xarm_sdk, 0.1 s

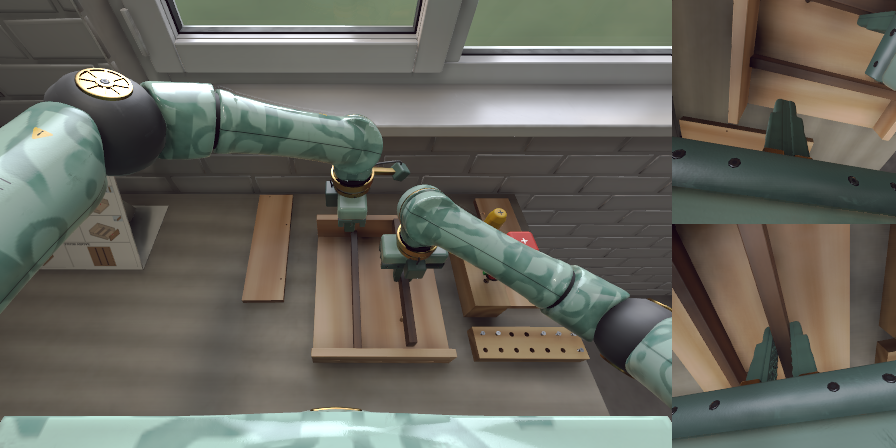R 397 -137 82, 0 -1 -100, 0 -100 1, 14. L 474 -27 152, 0 0 -100, -100 0 0, 0. Base. Head 0 55. Camera 119 0 663, 57 0 -82, 0 -100 0
right.set_servo_cartesian([397.3, -137.2, 81.9, 179.7, -0.2, 0.1])
right.set_gripper_position(111)
left.set_servo_cartesian([474.0, -27.0, 151.7, -179.9, 0.0, -90.3])
left.set_gripper_position(0)
base.move(0.0, 0.0, 0.0)
head.move(0.0, 55.0)

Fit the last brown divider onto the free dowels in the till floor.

right.set_servo_cartesian([397.7, -137.3, 70.5, 179.7, -0.2, 0.1])
right.set_gripper_position(2)
left.set_servo_cartesian([474.2, -27.1, 151.5, -180.0, 0.0, -90.3])
base.move(0.1, 0.0, 0.0)
head.move(-0.1, 55.0)
